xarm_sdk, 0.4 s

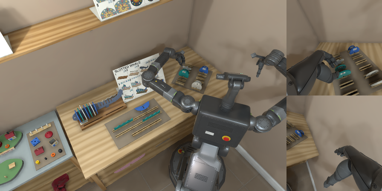R 410 -157 397, 0 0 -100, 100 0 0, 96, tips 15 -12 123, 21 106 124, 4 106 125, -13 107 122, -28 104 102. L 545 370 177, -4 -40 -91, -100 8 1, 19, tips 15 -30 124, 24 -64 125, 6 -64 125, -10 -40 66, -21 -39 60. Base. Camera -738 172 1360, 56 26 -79, 37 -93 -4
right.set_servo_cartesian([409.9, -156.8, 396.6, 179.9, 0.1, 89.9])
right.set_gripper_position(850)
right.move_thumb(15.0, -12.0, 123.1)
right.move_index(21.1, 105.6, 124.2)
right.move_middle(4.0, 106.3, 125.3)
right.move_ring(-12.5, 106.7, 121.6)
right.move_little(-28.1, 104.4, 102.2)
left.set_servo_cartesian([544.9, 370.4, 176.5, 179.3, -23.8, -94.1])
left.set_gripper_position(165)
left.move_thumb(14.8, -30.1, 124.0)
left.move_index(24.2, -63.8, 125.4)
left.move_middle(6.3, -63.7, 125.2)
left.move_ring(-10.0, -40.1, 65.9)
left.move_little(-21.1, -39.1, 59.7)
base.move(0.0, 0.0, 0.0)

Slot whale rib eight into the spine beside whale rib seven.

right.set_servo_cartesian([408.4, -156.3, 397.5, 179.8, 0.1, 89.9])
right.move_thumb(14.9, -12.0, 123.1)
left.set_servo_cartesian([551.5, 366.7, 117.5, 180.1, -24.0, -95.4])
left.set_gripper_position(170)
left.move_thumb(14.7, -30.2, 124.0)
left.move_index(24.2, -63.2, 125.5)
left.move_middle(6.2, -63.4, 125.2)
left.move_ring(-10.1, -40.3, 65.0)
left.move_little(-21.6, -39.1, 60.0)
base.move(0.1, -0.1, 0.0)
